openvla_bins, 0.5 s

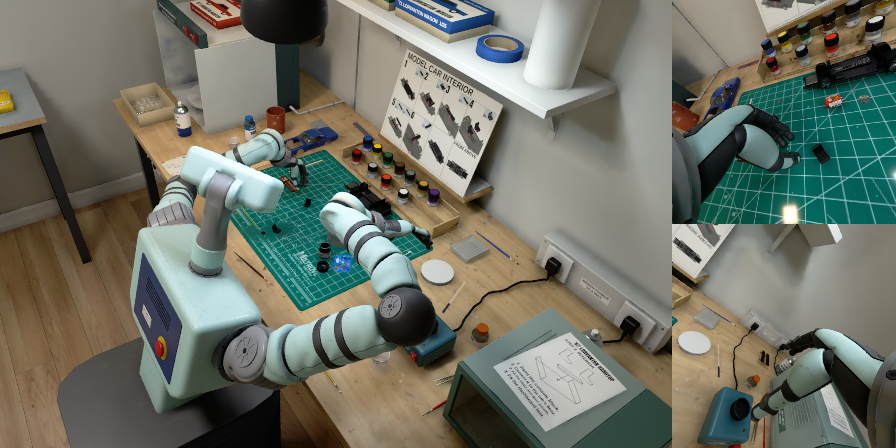R 151 58 1197, 28 67 68, 93 -36 -3, 81, tips 13 -10 103, 18 89 104, 3 90 105. L -112 -121 1727, 17 87 45, -44 48 -76, 16, tips 13 -25 105, 20 -54 105, 5 -54 105. Base. Camera 1889, 3 -75 -66

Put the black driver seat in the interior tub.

128 128 128 128 128 128 255 128 128 128 128 128 128 128 128 128 134 134 127 125 131 129 51 128 128 128 128 128 128 128 128 128 128 128 128
